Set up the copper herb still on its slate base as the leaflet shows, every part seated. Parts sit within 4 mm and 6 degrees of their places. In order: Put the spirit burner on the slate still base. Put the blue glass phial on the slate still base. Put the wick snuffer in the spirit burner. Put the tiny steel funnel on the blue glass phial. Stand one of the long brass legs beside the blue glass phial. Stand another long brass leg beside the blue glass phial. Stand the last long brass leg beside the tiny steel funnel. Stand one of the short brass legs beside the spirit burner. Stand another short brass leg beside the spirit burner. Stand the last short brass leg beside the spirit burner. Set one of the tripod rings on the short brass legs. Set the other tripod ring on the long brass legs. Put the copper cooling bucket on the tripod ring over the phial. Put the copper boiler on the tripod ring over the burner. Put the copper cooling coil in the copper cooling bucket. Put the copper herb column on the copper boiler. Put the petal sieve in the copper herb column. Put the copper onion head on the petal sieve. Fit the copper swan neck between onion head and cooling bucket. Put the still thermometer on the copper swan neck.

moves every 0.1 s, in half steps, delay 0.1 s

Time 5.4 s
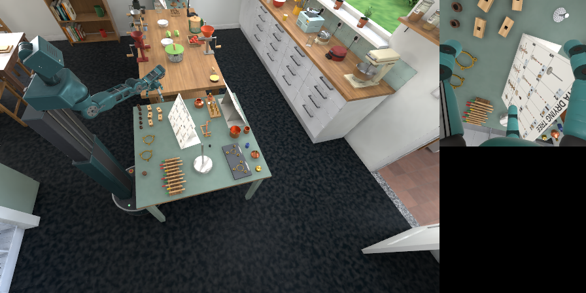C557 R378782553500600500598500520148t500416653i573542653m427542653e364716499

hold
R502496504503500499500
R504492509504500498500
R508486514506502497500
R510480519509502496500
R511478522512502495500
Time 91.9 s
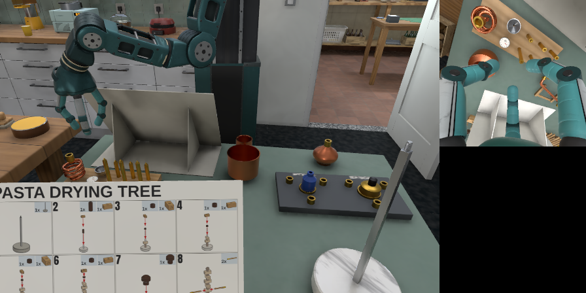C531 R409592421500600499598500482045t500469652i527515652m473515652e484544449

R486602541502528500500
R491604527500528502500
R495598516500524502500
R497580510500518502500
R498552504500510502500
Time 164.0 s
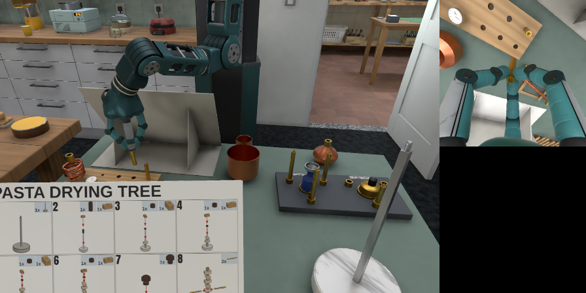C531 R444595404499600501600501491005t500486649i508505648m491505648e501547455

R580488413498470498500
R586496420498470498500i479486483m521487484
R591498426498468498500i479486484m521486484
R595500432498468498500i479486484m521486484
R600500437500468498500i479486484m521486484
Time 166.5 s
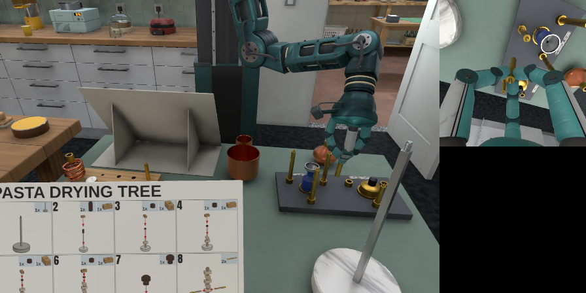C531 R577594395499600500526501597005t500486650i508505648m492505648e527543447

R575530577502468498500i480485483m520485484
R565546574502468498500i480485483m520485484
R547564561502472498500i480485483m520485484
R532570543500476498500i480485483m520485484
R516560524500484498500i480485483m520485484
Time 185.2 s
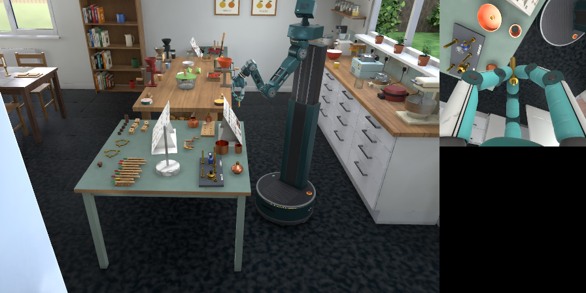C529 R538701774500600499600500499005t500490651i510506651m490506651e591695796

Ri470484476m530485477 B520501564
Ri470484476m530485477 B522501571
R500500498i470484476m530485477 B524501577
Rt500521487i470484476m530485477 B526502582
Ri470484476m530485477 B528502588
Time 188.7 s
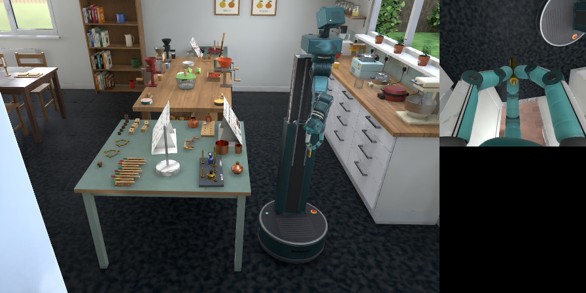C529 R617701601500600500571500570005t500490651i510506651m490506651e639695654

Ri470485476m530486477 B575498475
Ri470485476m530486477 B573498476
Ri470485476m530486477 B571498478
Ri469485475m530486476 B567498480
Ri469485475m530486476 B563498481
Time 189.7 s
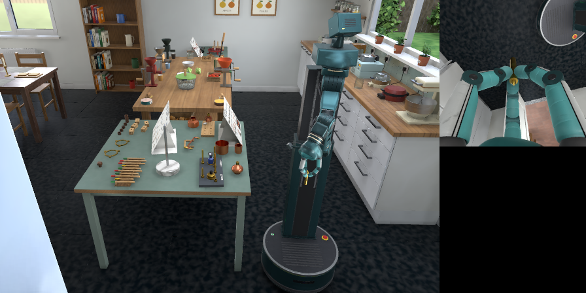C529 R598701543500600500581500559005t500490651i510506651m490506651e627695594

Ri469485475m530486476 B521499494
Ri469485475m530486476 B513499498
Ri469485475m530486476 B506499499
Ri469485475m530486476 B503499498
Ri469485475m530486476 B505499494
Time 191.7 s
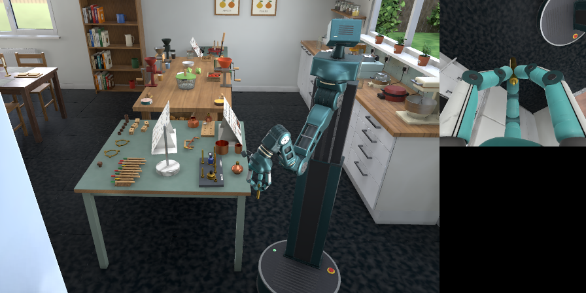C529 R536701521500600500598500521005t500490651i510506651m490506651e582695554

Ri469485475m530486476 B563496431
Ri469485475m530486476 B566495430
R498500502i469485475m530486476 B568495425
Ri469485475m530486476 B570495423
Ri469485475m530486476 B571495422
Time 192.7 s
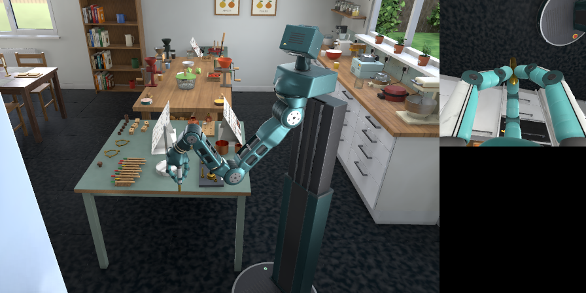C529 R446701539500600500593500462005t500490651i510506651m490506651e507695540

Ri469485475m530486476 B580493412
Ri469485475m530486476 B580493413
Ri469485475m530486476 B580493414
Ri469485475m531486476 B580493413
Ri469485475m531486476 B580493413
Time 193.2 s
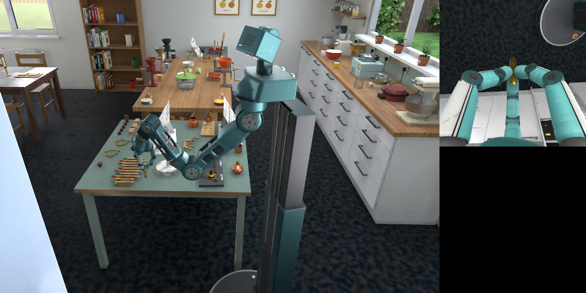C529 R406701570500600500576500435005t500490651i510506651m490506651e465695552

Ri469485475m531486477 B580493414
Ri469485475m531486477 B580493415
Ri469485475m531486477 B579493416
Ri469485475m531486476 B578494417
Ri469485475m531486476 B576494418
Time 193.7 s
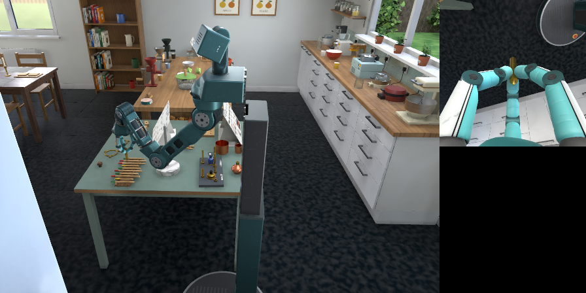C529 R379701611500600500552500414005t500490651i510506651m490506651e429695576

Ri469485475m531486476 B575494420
Ri469485475m531486476 B574494420
Ri469485475m531486476 B573495424
Ri469485474m531486476 B570495426
Ri469485474m531486476 B568495427
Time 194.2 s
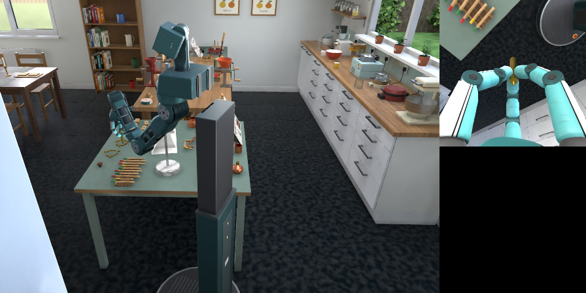C529 R367701651500600500527500404005t500490651i510506651m490506651e403695607

Ri469485475m531486476 B566496429
Ri469485475m531486476 B564496433
Ri469485475m531486476 B561496435
Ri469485475m531486476 B558497437
Ri469485475m531486476 B556497442
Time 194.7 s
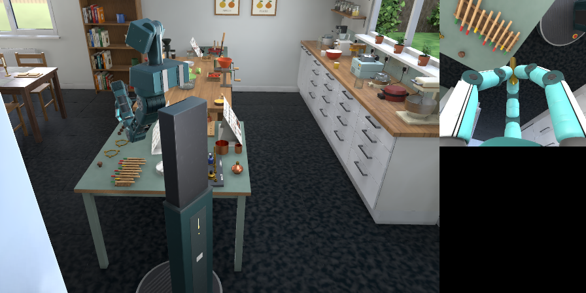C529 R366701690500600500502500400005t500490651i510506651m490506651e390695638

Rt500520488i469485475m531486476 B553497445
Ri469485475m531486476 B549498447
Ri469485475m531486476 B545498452
Ri469485475m531486476 B542498455
Ri469485475m531486476 B539498458
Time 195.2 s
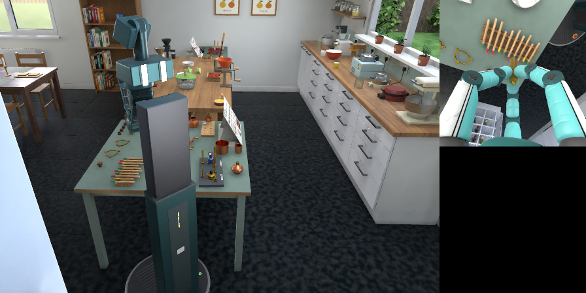C529 R371701720500600500483500401005t500490651i510506651m490506651e385695664

R500498498i469485475m531486476 B535499463
Ri469485475m531486476 B532499468
Ri469485475m531486476 B528499472
Ri469485475m531486476 B524500476
Ri469485475m531486476 B519500481
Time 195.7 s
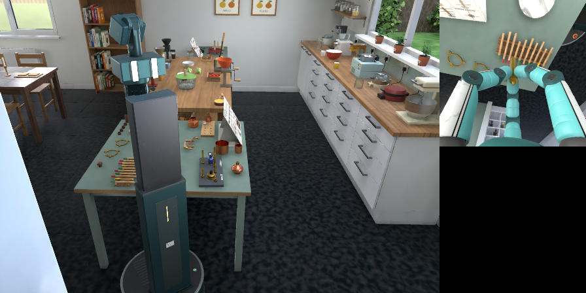C529 R377701738500600500471500404005t500490651i510506651m490506651e384695681

R501498496i469485475m531486476 B516500483
R499498496i469485475m531486476 B512500485
Ri469485475m531486476 B508500490
R500498498500498500500i469485475m531486476
R500498498i469485475m531486476
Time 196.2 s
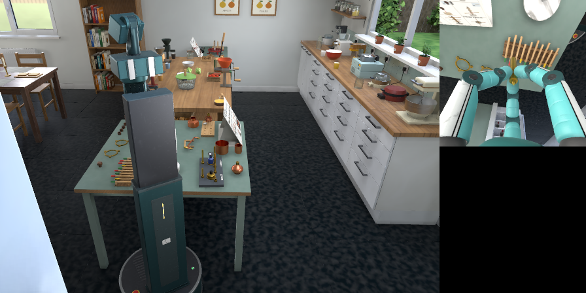C529 R379701744500600500468500405005t500490651i510506651m490506651e384695687

Ri469485475m531486476
Ri469485475m531486476
Ri469485475m531486476
Ri469485475m531486476
Ri469485475m531486476
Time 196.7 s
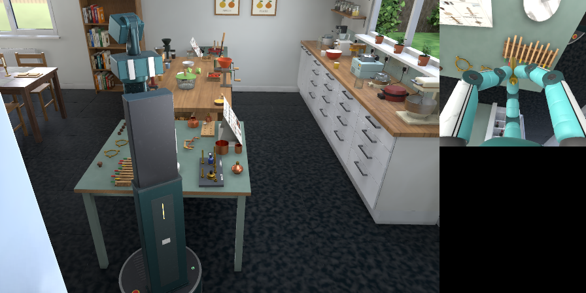C529 R379701743500600500468500405005t500490651i510506651m490506651e384695686

Ri469485475m531486476
Ri469485475m531486476
Ri469485475m531486476
Ri469485475m531486476
R506502501500502500500i469485475m531486476
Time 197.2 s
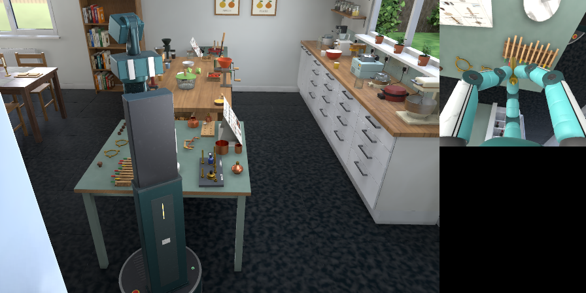C529 R380701743500600500468500405005t500490651i510506651m490506651e384695687

R518508502500504500500i469485475m531486476
R541516501500510500500i469485475m531486476
R567528501500516500500i469485475m531486476
R590536500500522500500i469485475m531486476
R603542497500526500500i469485475m531486476
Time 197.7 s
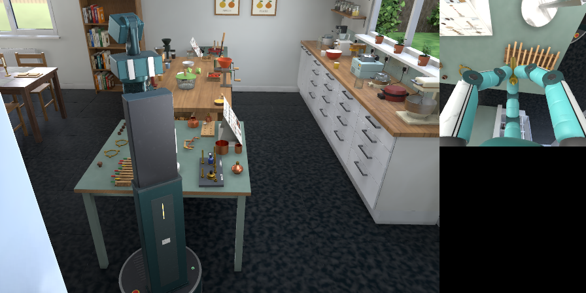C529 R395707744499600500456500410005t500490651i510506651m490506651e391698684

R608544494500528500500i469485475m531486476
R607546490500528500500i469485475m531486476
R604546485500526498500i469485475m531486476
R603544479500526498500i469485475m531486476
R604544475500526498500i469485475m531486476
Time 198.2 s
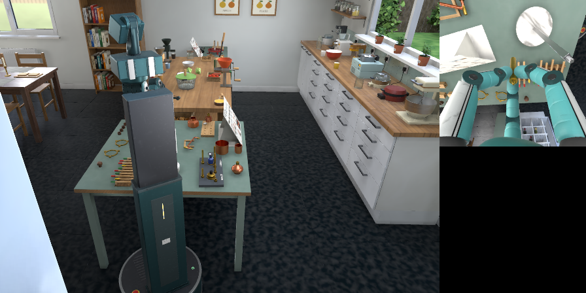C529 R419718741499600500438500422005t500490651i510506651m490506651e404703677

R604544468500528498500i469485475m531486476
R601546464500528498500i469485475m531486476
R597544461500526500500i469485475m531486476
R594544456500526500500i469485475m531486476
R594544450500526498500i469485475m531486476
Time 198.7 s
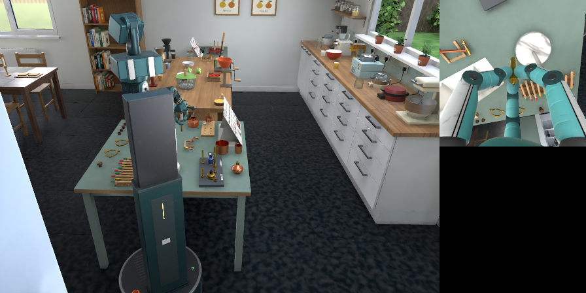C529 R445729731499600500421499439005t500490651i510506651m490506651e413707668

R591546445500528498500i469485475m531486476
R588546440500528498500i469485475m531486476
R586544438500526498500i469485475m531486476
R583546433500526498500i469485475m531486476
R580546430500526500500i469485475m531486476
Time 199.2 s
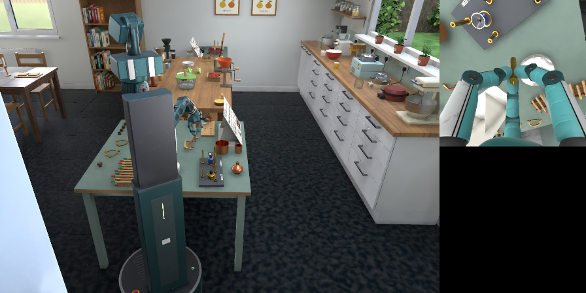C529 R470742714500600501408500461005t500490651i510506651m490506651e418710658

R575546425498528500500i469485475m531486475
R571544422498528498500i469485475m531486475
R566546417500526498500i469485475m531486476
R563546414500526498500i469485475m531486476
R559544411500526498500i469485475m531486476
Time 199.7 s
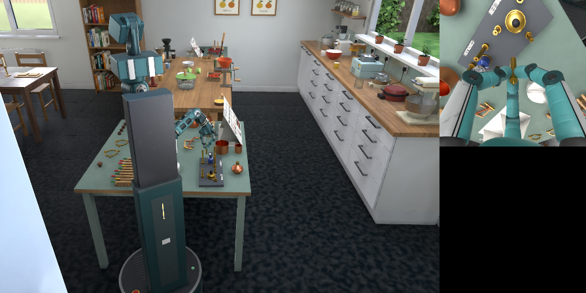C529 R485753696500600501402500482005t500490651i510506651m490506651e421712649

R553546414498526498500i469485475m531486476
R545546420500524500500i469485475m531486476
R535540436500518500500i469485475m531486475
R522530460498512498500i469485475m531486475
R509520479498506498500i469485475m531486476
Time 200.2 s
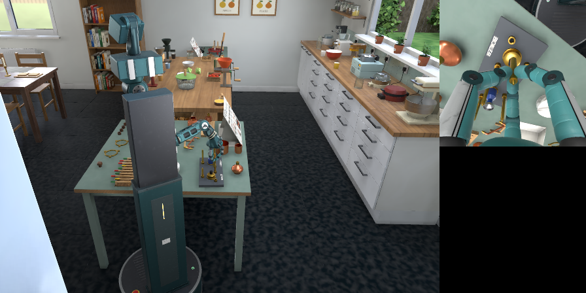C529 R496764677500600501400500501005t500490651i510506651m490506651e422713644

Ri469485475m531486476
R500502498i469485475m531486476
R500500500i469485475m531486475
Ri469485475m531486475
R500506500i469485475m531486475
R500522502i469485475m531486476
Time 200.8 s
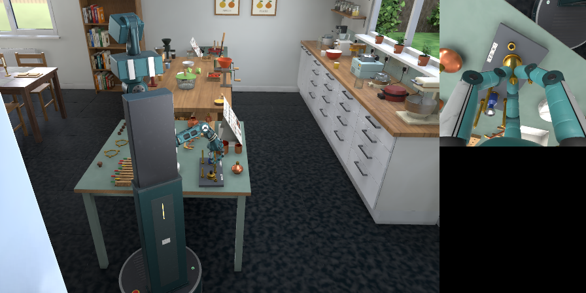C529 R496765677500600500400500501005t500490651i510506651m490506651e422713643

R502544502i469485475m531486476
R503568503i469485475m531486475
R505576503i469485475m531486475
R503562503i469485475m531486475
R502536502i469485475m531486476
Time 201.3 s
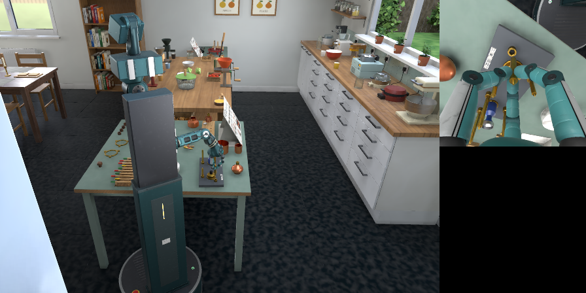C529 R497780677500600500400500501005t500490651i510506651m490506651e423713644

R500514502i469485475m531486476
Ri469485475m531486475
Ri469485475m531486475
Ri469485475m531486475
R500502498i469485475m531486475
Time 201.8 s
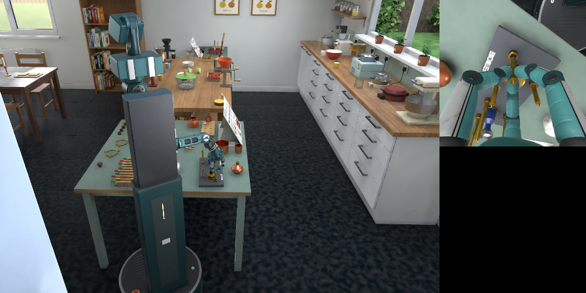C529 R497783678500600500400500501005t500490651i510506651m490506651e423713644

R500504498i469485475m531486475
R500508498i469485475m531486475
R502508498i469485475m531486475
R500510498i469485475m531486475
R500510500i469485475m531486475
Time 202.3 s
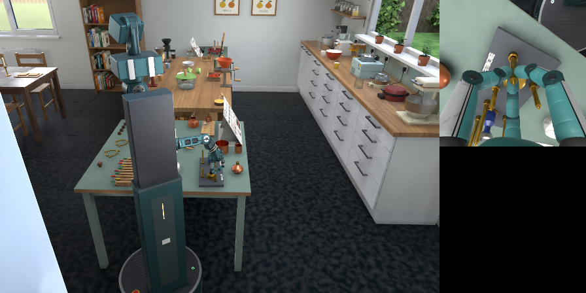C529 R497785677500600500400500501005t500490651i510506651m490506651e424712645

R498512500i469485475m531486475
R500510500i469485475m531486475
R500512500i469485475m531486476
R500512500i469485475m531486476
R500510500i469485475m531486475
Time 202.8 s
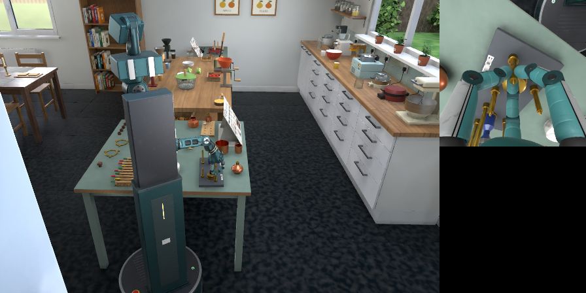C529 R497788677500600500400500501005t500490651i510506651m490506651e425712645

R500508500i469485475m531486475
R500506500i469485475m531486475
Ri469485475m531486475
Ri469485475m531486476
Ri469485475m531486476
R500502500i469485475m531486476
Ri469485475m531486475
Ri469485475m531486476
Rt500513493i480491487m520491487
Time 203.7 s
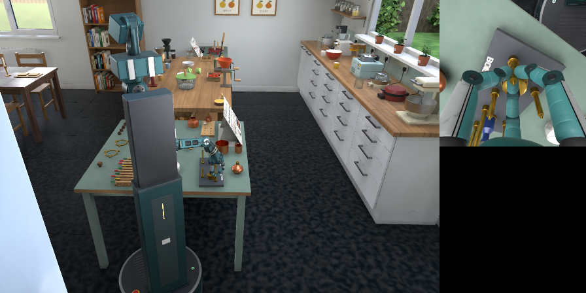C529 R497789677500600500400500501007t500489652i511506651m489506651e425712645

Rt500502499i496498498m504498498
Rt500499500i501500500m499500500
Rt500499500m499501500
Rt500498500i501501500m499501500
Rt500498500i502501500m499501500
Rt500494500i505503500m496502500
Rt500494500m495503500
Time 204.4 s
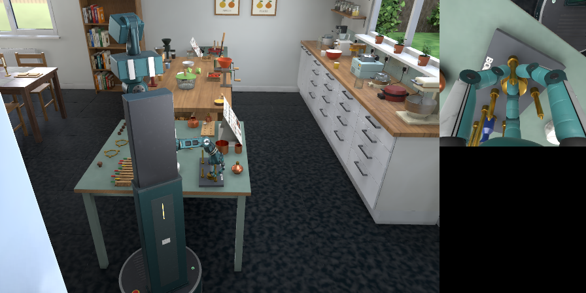C529 R497789677500600500400500501013t500486652i514508651m487508651e425712645

Ri503502501m496502501
hold
Rt500499501
hold
R500496500
R500488500
R496474499500498500500
